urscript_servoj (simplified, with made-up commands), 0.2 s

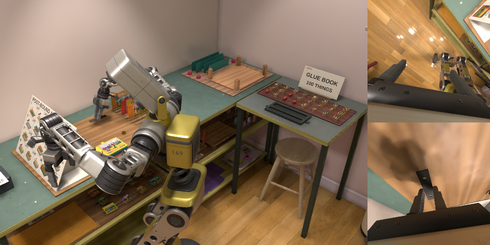R joints 95 55 -116 60 -55 60 -60, 563 -392 63, 24 33 -91, -81 59 0, 22. L joints 23 117 6 116 127 -104 26, 271 378 329, 0 0 -100, 0 -100 0, 110. Torso joints 370. Base. Camera -422 1243 1185, 23 -81 -54, -96 -27 -1
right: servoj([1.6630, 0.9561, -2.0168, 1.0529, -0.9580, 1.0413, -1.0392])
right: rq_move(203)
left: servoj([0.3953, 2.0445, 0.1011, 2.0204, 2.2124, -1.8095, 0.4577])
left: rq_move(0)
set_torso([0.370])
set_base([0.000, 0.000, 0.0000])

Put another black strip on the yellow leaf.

right: servoj([1.6921, 0.9668, -2.0151, 1.1473, -0.9656, 1.0820, -1.1217])
right: rq_move(217)
set_base([0.000, 0.000, -0.0002])
